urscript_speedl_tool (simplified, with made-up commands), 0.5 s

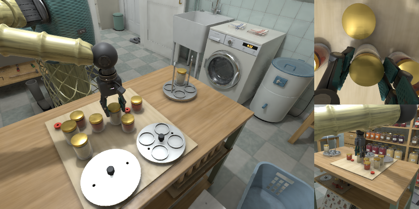R -164 478 527, 1 100 0, -87 1 -49, 54. Base. Camera 565, 2 65 76, 100 -3 0

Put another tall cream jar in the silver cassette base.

speedl(in_tool([0.001, -0.006, -0.118, 0.00, 0.00, 0.00]), a=5)
rq_move(149)
set_base([0.000, 0.000, 0.000])
